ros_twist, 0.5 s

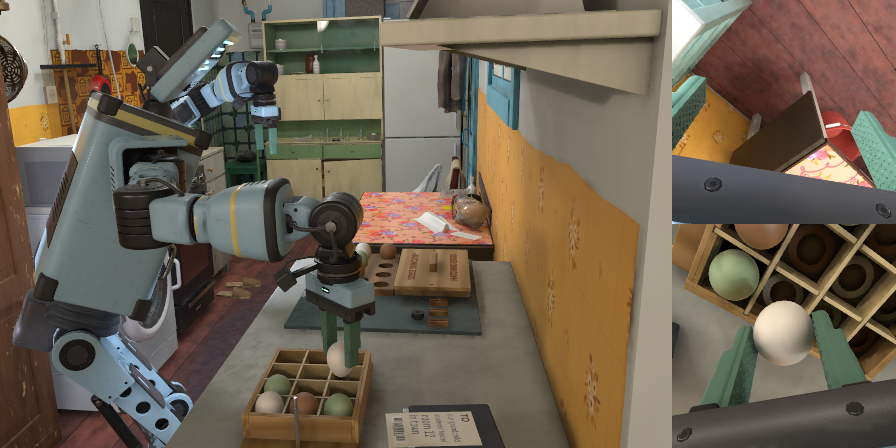R 214 -779 108, -1 0 -100, -21 98 0, 42. L 430 168 295, 0 0 -100, 0 100 0, 110. Base. Camera -148 -1580 540, 40 88 -25, 91 -42 -3

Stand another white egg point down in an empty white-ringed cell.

right_twist: {linear: {x: -0.001, y: -0.003, z: -0.089}, angular: {x: -0.01, y: -0.01, z: 0.02}}
right_gripper: {position: 0.038}
left_twist: {linear: {x: 0.000, y: 0.000, z: 0.000}, angular: {x: 0.00, y: 0.00, z: 0.00}}
left_gripper: {position: 0.110}
cmd_vel: {linear: {x: 0.000, y: 0.000}, angular: {z: 0.000}}
